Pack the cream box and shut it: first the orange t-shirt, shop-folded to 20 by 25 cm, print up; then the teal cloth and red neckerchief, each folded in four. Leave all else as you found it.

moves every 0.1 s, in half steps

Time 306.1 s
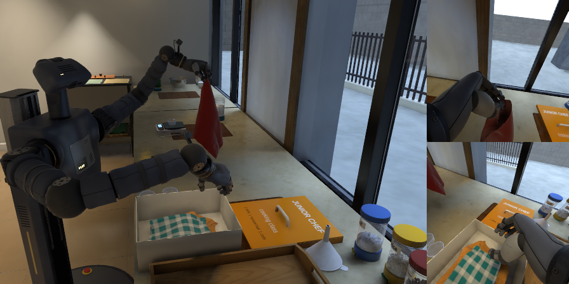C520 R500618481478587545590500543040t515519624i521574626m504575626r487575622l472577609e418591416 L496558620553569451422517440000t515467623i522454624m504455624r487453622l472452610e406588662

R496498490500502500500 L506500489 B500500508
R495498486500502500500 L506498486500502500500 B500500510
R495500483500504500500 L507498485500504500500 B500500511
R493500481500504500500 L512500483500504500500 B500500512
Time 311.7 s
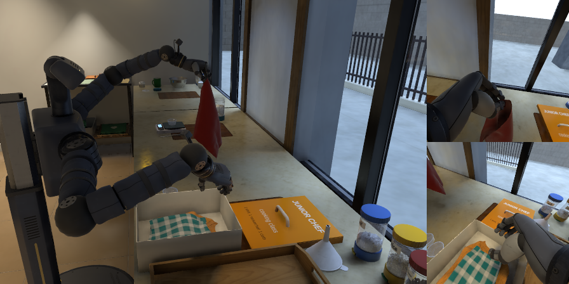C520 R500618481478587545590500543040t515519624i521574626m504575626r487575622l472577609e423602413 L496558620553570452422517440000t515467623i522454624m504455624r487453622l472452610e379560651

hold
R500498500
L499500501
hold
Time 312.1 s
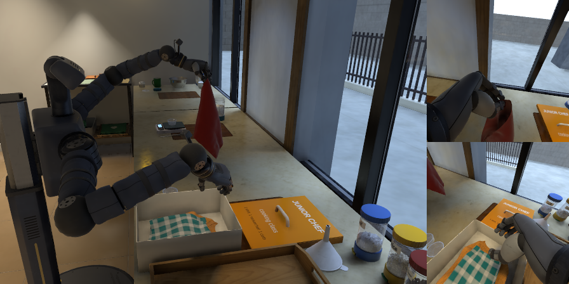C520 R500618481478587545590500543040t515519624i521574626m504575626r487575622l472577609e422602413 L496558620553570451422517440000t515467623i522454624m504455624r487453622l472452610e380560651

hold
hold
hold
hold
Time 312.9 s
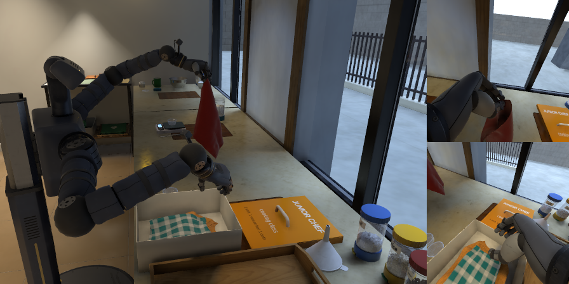C520 R500618481478587545590500543040t515519624i521574626m504575626r487575622l472577609e422602413 L496558620553570452422517440000t515467623i522454624m504455624r487453622l472452610e380560651

hold
hold
hold
hold
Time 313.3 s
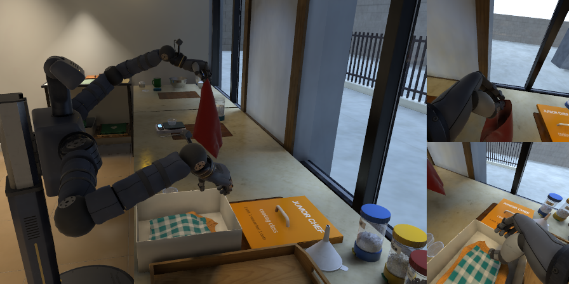C520 R500618481478587545590500543040t515519624i521574626m504575626r487575622l472577609e422602413 L496558620553570452422517440000t515467623i522454624m504455624r487453622l472452610e380560651

hold
hold
hold
hold
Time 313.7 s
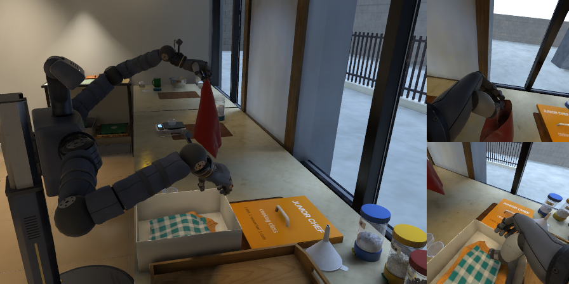C520 R500618481478587545590500543040t515519624i521574626m504575626r487575622l472577609e422602413 L496558620553570452422517440000t515467623i522454624m504455624r487453622l472452610e380560651

hold
hold
hold
hold
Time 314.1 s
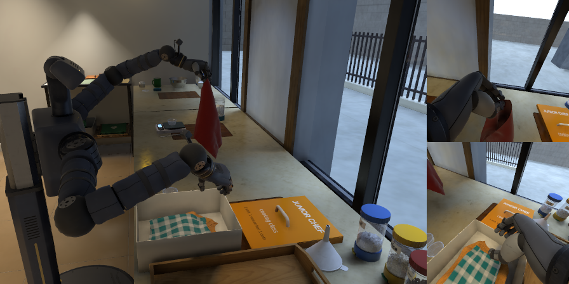C520 R500618481478587545590500543040t515519624i521574626m504575626r487575622l472577609e422602413 L496558620553570452422517440000t515467623i522454624m504455624r487453622l472452610e380560651

hold
hold
hold
hold
hold
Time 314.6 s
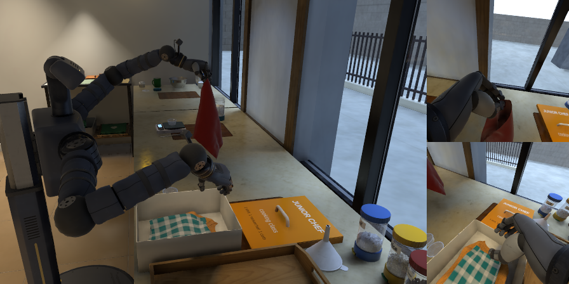C520 R500618481478587545590500543040t515519624i521574626m504575626r487575622l472577609e422602413 L496558620553570452422517440000t515467623i522454624m504455624r487453622l472452610e380560651

R496498510503502500500 L500500500500496500500
R491496520503506500500 L499500499500492500500
R487494529506508500500 L499498496500488500500
R484492538507512499500 L500498497500486500500
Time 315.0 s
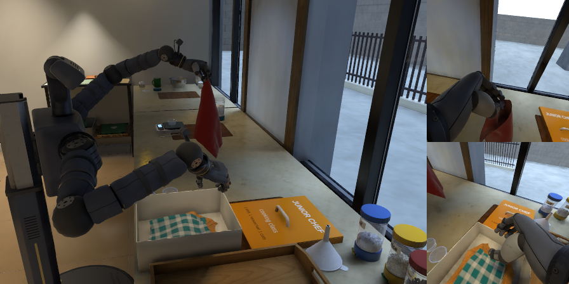C520 R498617486480585549592499539040t515519624i521574626m504575626r487575622l472577609e421602413 L496558620556570455426517435000t515467623i522454624m504455624r487453622l472452610e379559650

R482490545508514500500 L500500497500482500500
R482490550508514500500 L500498497500480500500
R482490556508514500500 L500498497500478500500
R482490556510516499500 L500500497500478500500
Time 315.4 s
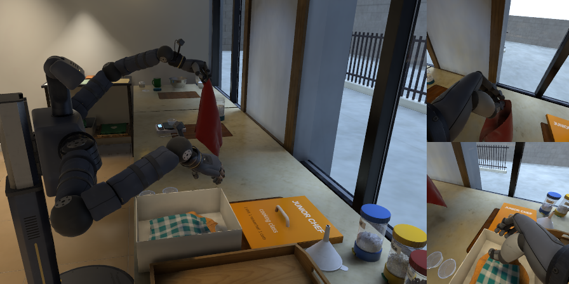C520 R495615497486582555596497529040t515519624i521574626m504575626r487575622l472577609e421602413 L496558620562570464437517425000t515467623i522454624m504455625r487453622l472452610e379555648

R482490556511516500500 L500498497500480500500
R482492556511516500500 L502498496500480500500
R483494558508516500500 L502498496500478500500
R483492558508516500500 L502500496501478501500e506476475
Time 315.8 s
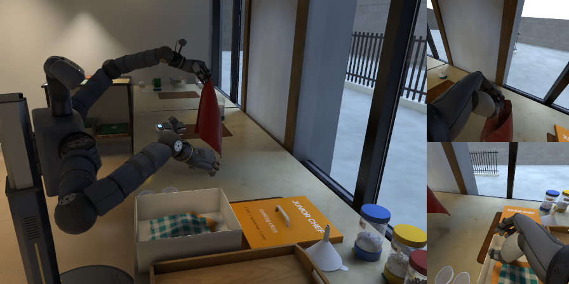C520 R491613510493578562598495517040t515519624i521574626m504575626r487575622l472577609e423601413 L497557619567570474449517416000t515467623i522454624m504455625r487453622l472452610e381552644

R484492559511514500500e528498512 L500500497501480501500
R486494558511514500500e534498515 L500498497500480500500
R486496560510516499500e542496518 L502498496500478500500
R486494560510516499500 L502498496500478500500
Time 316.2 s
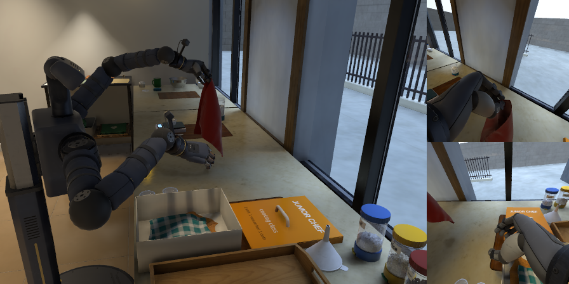C520 R489612521500574568600494507040t515519624i521574626m504575626r487575622l472577609e430600416 L497557619570570483461517410000t515467623i522454624m504455625r487453622l472452610e383548638

R486496560511516500500 L502498496500478500500
R489496561510516502500 L502498496500480500500
R489498563510516502500 L502498496500480500500
R489498563510516499500r500499500l500499500 L503500497500478500500
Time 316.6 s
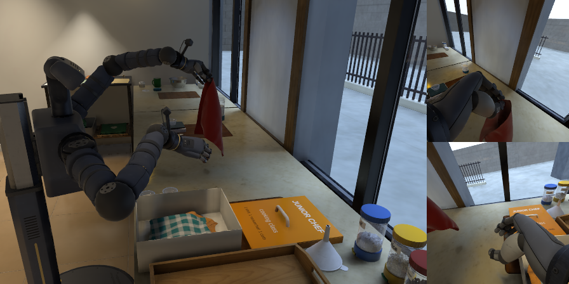C520 R486611536509568573600494493040t515519624i521574626m504575626r487575622l472577609e443598423 L498557619572570495477517404000t515467623i522454624m504455625r487453622l472452610e386546632

R489500563510514499500e568486557 L503500497501478501500
R489500563508514500500e572484564 L503498494501480501500
R490500565508514500500e572484572 L502498496500482500500
R491502566508514500500t500501500i500499500m500499500e570490582 L503500497500482500500
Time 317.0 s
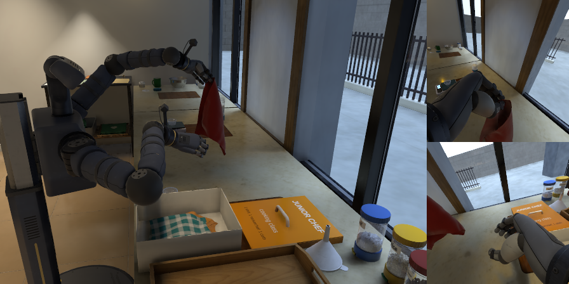C520 R484611548516563576599495484040t515519624i521574626m504575626r487574622l472577609e458595437 L498557618571570505490517402000t515467623i522454624m504455625r487453622l472452610e390544626

R493500568508514500500e566490584 L503498497500482500500
R493502568508512500500 L504498496500484500500
R493500568508512500500 L504498496500484500500
R493502568507512502500 L503498497500482500500
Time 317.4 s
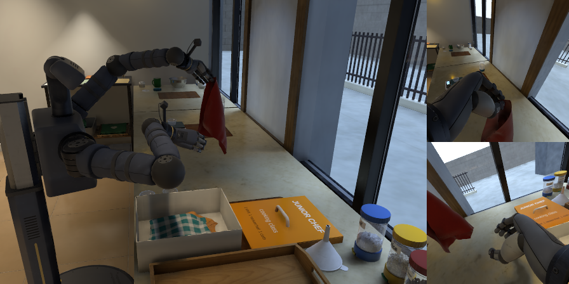C520 R483611565524558578596497473039t515520624i521574626m504574626r487574622l472577609e471594456 L499556618570570515504517402000t515467623i522454624m504455625r487453622l472452610e394544619

R494502569507512499500 L502498496500482500500
R495502571507512499500e530494601 L503498494501484499500
R497502572508514500500 L504498496501484499500
R497500569508514500500l500499500 L503498497500482500500e526516472
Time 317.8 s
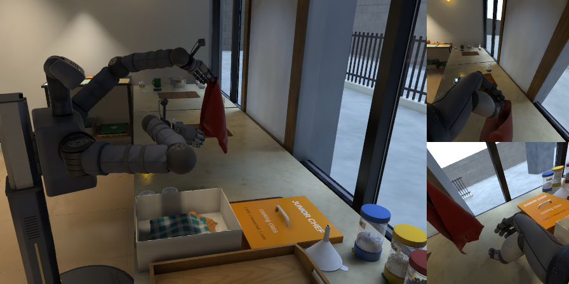C520 R482611580531554578593498464039t515520624i521574626m504574626r487574622l472576609e478593478 L500556617568570524516518403000t515467623i522454624m504455625r487453622l472452610e398545613

R497502566506512500500r500499500 L503498497500484500500
R499502559506510500500 L504500496500486500500
R499502545506508500500 L502498496500488500500e519516479
R499500531504504499500 L502498496500492500500
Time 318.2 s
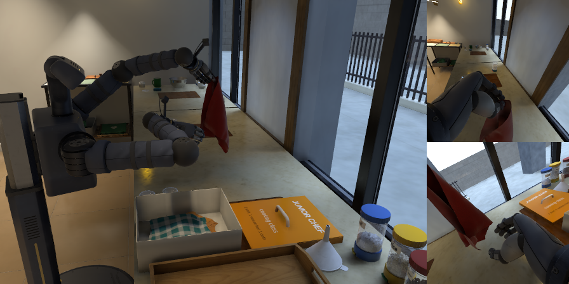C520 R482611590536551578591500458039t515520624i521574626m504574626r487573622l472576609e479594494 L500556617565570530525517405000t515467623i522454624m504455625r487453622l472452610e403548607

R500498517503502500500
L500498500
hold
hold
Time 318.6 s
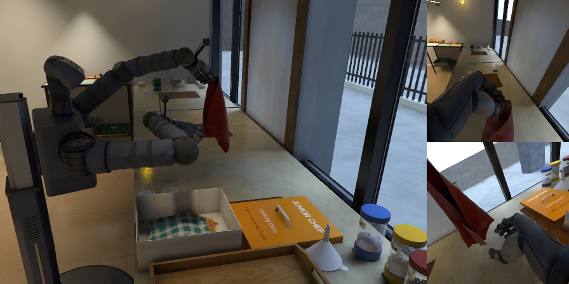C520 R482611593537550578590501457039t515520624i521574626m504574626r487573622l472576609e479595497 L500556617565570531526517405000t515467623i522454624m504455625r487453622l472452610e404549606

hold
hold
hold
hold
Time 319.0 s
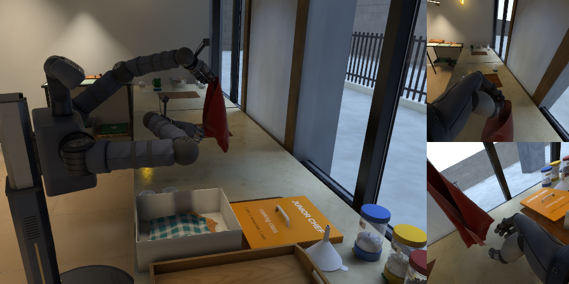C520 R482611593537550578590501457039t515520624i521574626m504574626r487573622l472576609e479595497 L500556617565570531526517405000t515467623i522454624m504455625r487453622l472452610e404549606

hold
hold
hold
hold
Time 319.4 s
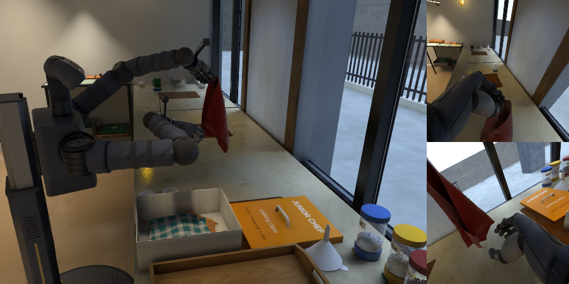C520 R482611593537550578590501457039t515520624i521574626m504574626r487573622l472576609e479595497 L500556617565570531526517405000t515467623i522454624m504455625r487453622l472452610e404549606

hold
hold
hold
hold
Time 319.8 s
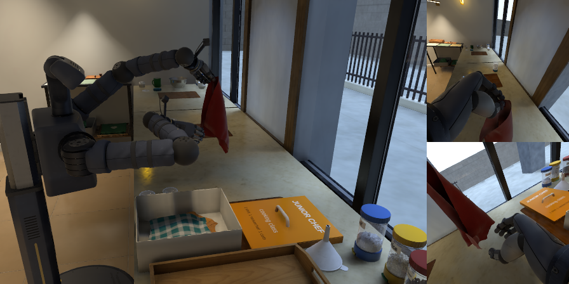C520 R482611593537550578590501457039t515520624i521574626m504574626r487573622l472576609e479595497 L500556617565570531526517405000t515467623i522454624m504455625r487453622l472452610e404549606

hold
hold
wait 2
R498500507i500499500m500499500
R500502514t500501500r500499500l500499500
